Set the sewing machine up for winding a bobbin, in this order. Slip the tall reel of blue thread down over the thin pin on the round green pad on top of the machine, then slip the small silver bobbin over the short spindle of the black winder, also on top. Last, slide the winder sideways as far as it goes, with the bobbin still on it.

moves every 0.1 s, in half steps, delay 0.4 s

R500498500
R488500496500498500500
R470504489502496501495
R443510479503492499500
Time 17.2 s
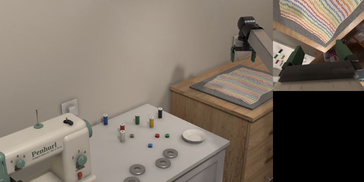C524 R636664708500600500600500496094e640623684

R416514470504488500496
R398516467504486500500
R391516463506486501497
R389518462506486501500
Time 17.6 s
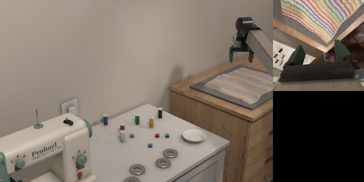C524 R632665706500600501600500498089e638623683

R389518462506486501496
R389518462504486502500
R389518462504486502497
R389520462505484503500
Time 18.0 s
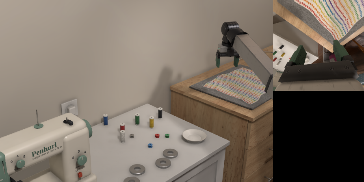C524 R611668699500600505600500508082e621627675

R389518462506484501496
R389518462506486501500
R389518462504486502497
R391518463504486502500
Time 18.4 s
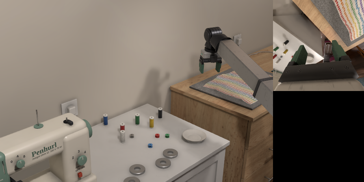C524 R588673691498600508598500518075e600631666

R391516463505484503496
R390516460505484503500
R389518462505486503496
R389518462505486503500
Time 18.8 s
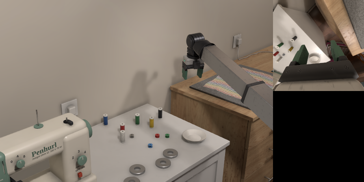C524 R565677683497599511596500528068e580635657

R389518462504486505497
R390516460503484504500
R391516463505484503496
R391516463505486503500
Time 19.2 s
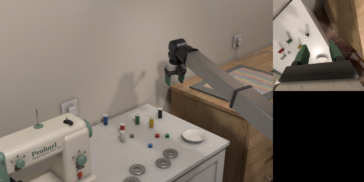C524 R542681675495599515593499538060e560639649

R389518462504486505497
R389518462503486504500
R389518462504484505496
R387516461504484505500
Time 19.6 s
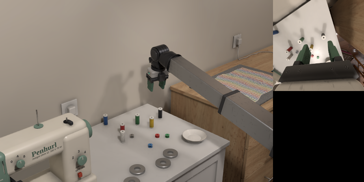C524 R519685667491598518588499548053e541642641

R390516460504486505496
R389516462504486502500
R389518462504486502500
R399530465504486505500
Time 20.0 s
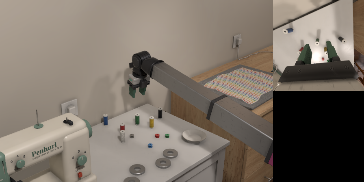C524 R496689660487597519583500557046e521647633

R416548470503488504500
R445554480501492503500
R473548491501496503497
R495530497501498503497
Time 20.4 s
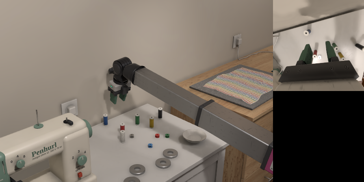C524 R473694652483596520577499564042e501650625

R503512499500500500497
hold
R502496501
hold
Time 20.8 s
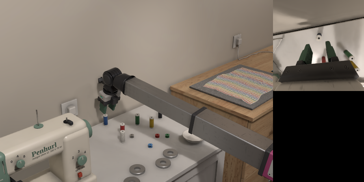C524 R463704648481596521573500568039e491660621

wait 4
R504494502
hold
hold
hold
R502510505
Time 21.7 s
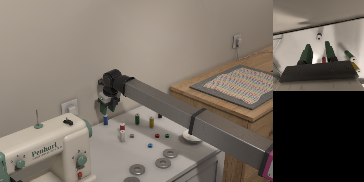C524 R463705648481596521573500568039e491662621

R500526509499500502500
R495544513
R493552514
R494546512
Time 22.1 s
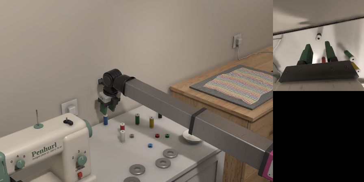C524 R463705648481596521573500568039e491662621

R495530509
R499514506
R501504503
hold
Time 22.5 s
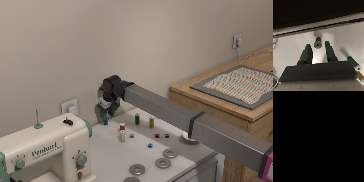C524 R461715651480596520573501568039e490669624

R503496499500500500494
hold
hold
R502498501500500500494
hold
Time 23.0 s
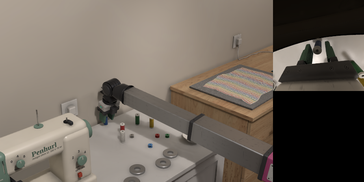C524 R461718651480596520573501568039e489673625

R500496500500500500494
hold
R502496501500500500494
hold
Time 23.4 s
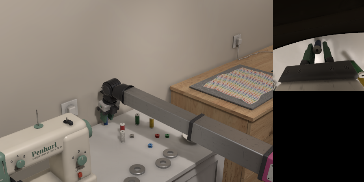C524 R461718651480596521573500568027e489673625

R502498501500500500494
hold
hold
R503496499
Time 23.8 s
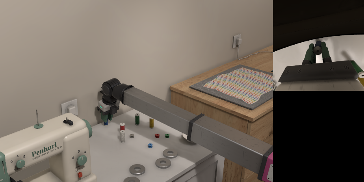C524 R461718651481596521573500568020e489673625

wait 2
R500476500
R498454495
R493430478
R488418458
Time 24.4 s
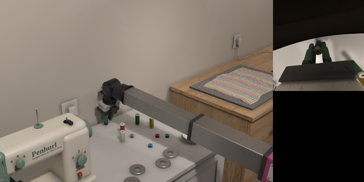C524 R461718651481596521573500568020e489673624

R481414436
R476422420
R473426414
R474428412
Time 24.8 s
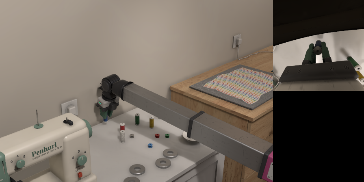C524 R460710650481596521573500568020e489667623

R474426412
R474428412
R473428414
R473428414
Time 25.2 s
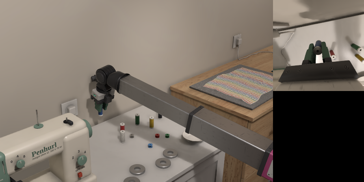C524 R456695635481596521573500568020e485652609

R473428414
R474426412
R473428414
R474428412
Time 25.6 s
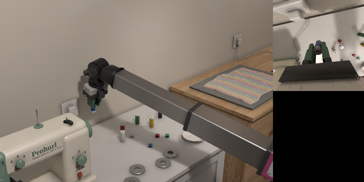C524 R450680617481596521573500568020e480639592

R474430412
R473432409
R472434411
R471436408
